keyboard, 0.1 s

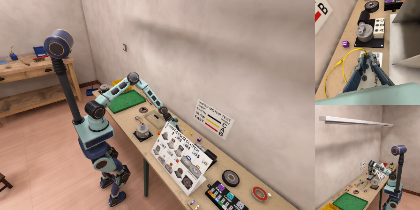R 253 968 874, 61 70 -37, -52 0 -85, 11. Base. Camera 1048, 3 59 81, 100 -5 0

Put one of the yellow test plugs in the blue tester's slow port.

> f3 x11
